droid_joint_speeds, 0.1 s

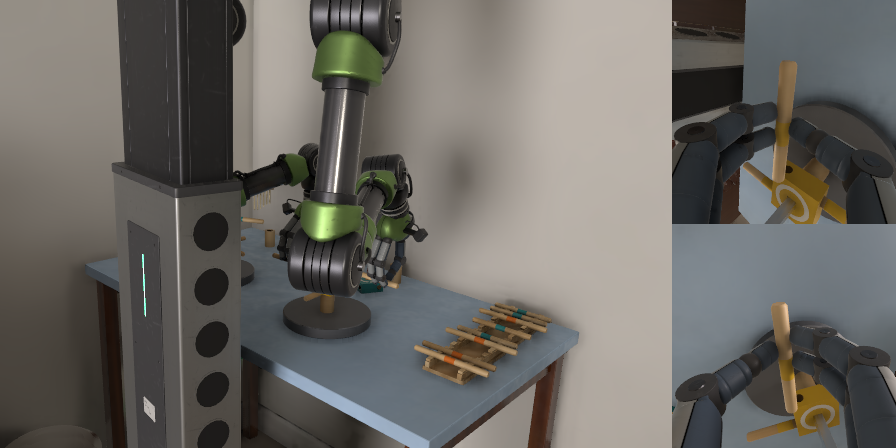R joints -31 -21 131 -11 -82 -156, 315 -88 127, -17 1 -99, -98 -11 17, 8, tips 0 -12 144, 12 12 146, -12 12 146. L joints -15 -20 128 -1 -106 -153, 236 140 125, -61 -13 -79, 77 16 -62, 7, tips 0 11 144, 12 -13 145, -12 -12 146. Torso joints 678. Base. Camera -593 -967 582, 63 73 -26, 76 -65 4

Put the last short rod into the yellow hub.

[-0.06, -0.01, -0.04, 0.00, 0.06, -0.03, 1.00, 0.000, 0.000, 0.000, 0.000, 0.000, 0.000, 0.000, 0.000, 0.000, -0.01, -0.02, -0.04, 0.00, 0.05, 0.01, 1.00, 0.000, 0.000, 0.000, 0.000, 0.000, 0.000, 0.000, 0.000, 0.000, 0.000, 0.000, 0.000, 0.00]
